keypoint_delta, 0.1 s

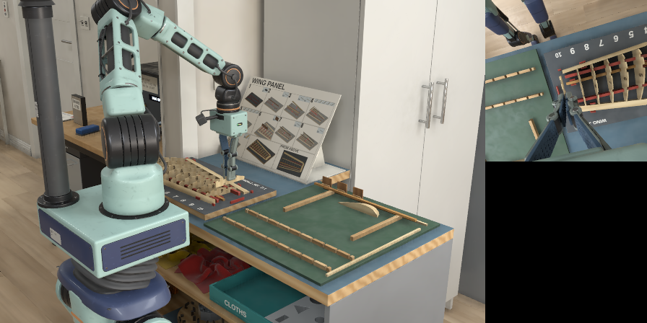R -41 600 1637, 0 100 -1, -66 1 75, 2. Base. Camera 701, 0 33 95, 100 1 0

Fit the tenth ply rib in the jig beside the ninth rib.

R498524503497500506503500500 B500500500
